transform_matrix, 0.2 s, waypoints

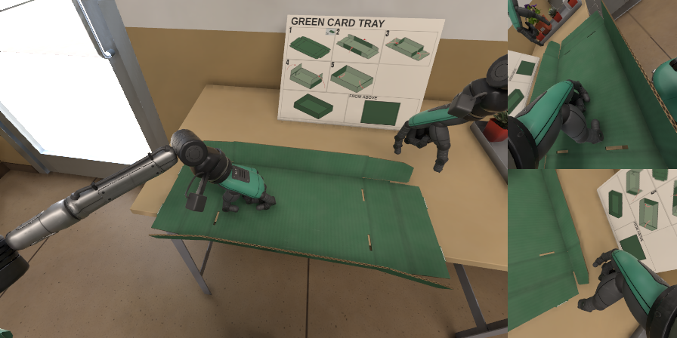R 584 -272 887, -20 -16 -97, 75 61 -26, 53, tips 15 0 124, 15 93 125, 7 43 74, -10 40 66, -21 39 60. L 438 95 797, 0 5 -100, -24 97 4, 25, tips 16 -19 106, 17 -73 105, 6 -44 74, -10 -40 66, -21 -39 60. Base. Head 10 40. Camera 139 15 1282, 66 14 -74, 18 -98 -2
right matrix: -0.629 0.751 -0.201 0.584 0.777 0.608 -0.161 -0.272 0.001 -0.257 -0.966 0.887; gripper: 0.053; thumb: 0.015 0.000 0.124; index: 0.015 0.093 0.125; middle: 0.007 0.043 0.074; ring: -0.010 0.040 0.066; little: -0.021 0.039 0.060
left matrix: -0.972 -0.236 0.004 0.438 -0.236 0.971 0.047 0.095 -0.015 0.045 -0.999 0.797; gripper: 0.025; thumb: 0.016 -0.019 0.106; index: 0.017 -0.073 0.105; middle: 0.006 -0.044 0.074; ring: -0.010 -0.040 0.066; little: -0.021 -0.039 0.060
base: 0.000 0.000 0.000
head: 0.179 0.700

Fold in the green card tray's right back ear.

right matrix: -0.629 0.750 -0.203 0.588 0.777 0.608 -0.161 -0.271 0.003 -0.259 -0.966 0.884
left matrix: -0.975 -0.220 -0.014 0.435 -0.220 0.972 0.084 0.098 -0.005 0.085 -0.996 0.779; gripper: 0.033; thumb: 0.017 -0.019 0.107; index: 0.014 -0.088 0.112; little: -0.021 -0.039 0.059
head: 0.168 0.683
